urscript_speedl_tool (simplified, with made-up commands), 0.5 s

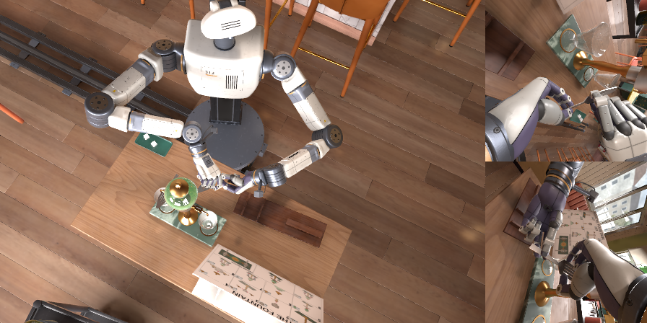R -61 1504 486, -17 87 -46, 74 -20 -65, 17, tips 17 24 106, 18 68 108, 6 44 65, -10 42 57, -22 41 52. L -16 1524 524, -92 4 39, 14 -90 42, 0, tips 15 -39 124, 23 -52 125, 6 -52 125, -10 -40 64, -21 -39 58. Base. Camera 2407, 4 93 36, 100 -5 0

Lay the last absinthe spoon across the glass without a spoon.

right: speedl(in_tool([0.000, 0.000, 0.000, 0.00, 0.00, 0.00]), a=5)
right: rq_move(188)
right: set_thumb([0.001, -0.015, 0.004])
right: set_index([-0.001, 0.021, 0.004])
right: set_middle([0.000, 0.000, 0.002])
right: set_ring([0.000, 0.000, 0.002])
right: set_little([0.000, 0.000, 0.000])
left: speedl(in_tool([0.000, 0.000, 0.000, 0.00, 0.00, 0.00]), a=5)
left: rq_move(255)
left: set_thumb([0.000, 0.000, 0.000])
left: set_index([0.000, 0.002, 0.000])
left: set_middle([0.000, 0.000, 0.000])
left: set_ring([0.000, 0.000, -0.009])
left: set_little([-0.001, 0.000, -0.007])
set_base([0.000, 0.000, 0.000])
